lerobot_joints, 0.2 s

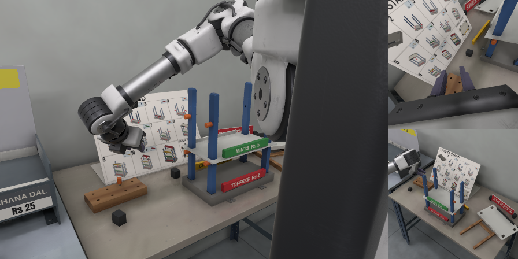R joints 33 108 -119 116 -125 92 140, 768 -6 164, 52 -58 -62, -77 -63 -6, 30. Torso joints 663. Base. Camera 69 283 457, 77 -56 -31, -58 -81 1
{"j1.pos": 33.3, "j2.pos": 107.7, "j3.pos": -118.5, "j4.pos": 116.0, "j5.pos": -124.9, "j6.pos": 92.0, "j7.pos": 140.5, "grip.pos": 28, "t1.pos": 662.8, "forward.pos": 0.0, "left.pos": 0.0, "turn_left.pos": 0.0}

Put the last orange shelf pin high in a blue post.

{"j1.pos": 32.6, "j2.pos": 106.2, "j3.pos": -121.4, "j4.pos": 114.9, "j5.pos": -131.1, "j6.pos": 85.0, "j7.pos": 134.7, "grip.pos": 28, "t1.pos": 662.6, "forward.pos": 0.0, "left.pos": -0.1, "turn_left.pos": 0.0}
